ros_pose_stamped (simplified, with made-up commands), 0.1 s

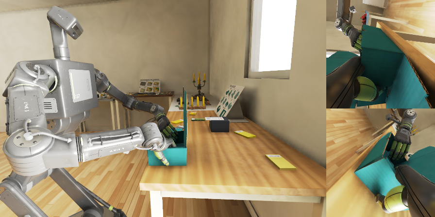R 501 -124 17, 31 21 -93, -11 98 18, 3, tips 16 43 121, 19 61 124, 5 61 124, -12 62 121, -27 63 109. L 511 104 24, 64 -21 -74, 15 98 -15, 0, tips 14 -45 123, 21 -58 126, 3 -54 125, -13 -53 122, -29 -54 110. Base. Camera 571 -757 360, -12 98 -18, 99 11 -4
right_pose: {position: {x: 0.5012, y: -0.1236, z: 0.0172}, orientation: {x: -0.040, y: 0.981, z: 0.100, w: 0.161}}
right_gripper: {position: 0.0031}
right_thumb: {thumb_x: 0.0160, thumb_y: 0.0428, thumb_z: 0.1214}
right_index: {index_x: 0.0195, index_y: 0.0606, index_z: 0.1239}
right_middle: {middle_x: 0.0045, middle_y: 0.0612, middle_z: 0.1235}
right_ring: {ring_x: -0.0125, ring_y: 0.0617, ring_z: 0.1207}
right_little: {little_x: -0.0274, little_y: 0.0634, little_z: 0.1095}
left_pose: {position: {x: 0.5108, y: 0.1041, z: 0.0235}, orientation: {x: 0.046, y: 0.931, z: -0.097, w: 0.349}}
left_gripper: {position: 0.0000}
left_thumb: {thumb_x: 0.0139, thumb_y: -0.0452, thumb_z: 0.1225}
left_index: {index_x: 0.0211, index_y: -0.0576, index_z: 0.1255}
left_middle: {middle_x: 0.0033, middle_y: -0.0544, middle_z: 0.1254}
left_ring: {ring_x: -0.0132, ring_y: -0.0529, ring_z: 0.1221}
left_little: {little_x: -0.0290, little_y: -0.0538, little_z: 0.1099}
base: {forward: 0.0000, left: 0.0000, turn_left: 0.000}

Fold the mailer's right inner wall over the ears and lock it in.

right_pose: {position: {x: 0.5019, y: -0.1205, z: 0.0191}, orientation: {x: -0.036, y: 0.981, z: 0.096, w: 0.163}}
right_gripper: {position: 0.0000}
right_thumb: {thumb_x: 0.0170, thumb_y: 0.0518, thumb_z: 0.1184}
right_index: {index_x: 0.0205, index_y: 0.0556, index_z: 0.1230}
right_middle: {middle_x: 0.0045, middle_y: 0.0592, middle_z: 0.1225}
right_ring: {ring_x: -0.0125, ring_y: 0.0607, ring_z: 0.1207}
right_little: {little_x: -0.0274, little_y: 0.0626, little_z: 0.1092}
left_pose: {position: {x: 0.5103, y: 0.1047, z: 0.0149}, orientation: {x: 0.048, y: 0.931, z: -0.097, w: 0.348}}
left_gripper: {position: 0.0002}
left_thumb: {thumb_x: 0.0167, thumb_y: -0.0782, thumb_z: 0.1026}
left_index: {index_x: 0.0190, index_y: -0.0299, index_z: 0.1106}
left_middle: {middle_x: 0.0053, middle_y: -0.0371, middle_z: 0.1147}
left_ring: {ring_x: -0.0123, ring_y: -0.0484, ring_z: 0.1199}
left_little: {little_x: -0.0277, little_y: -0.0518, little_z: 0.1092}
base: {forward: -0.0001, left: 0.0000, turn_left: 0.000}
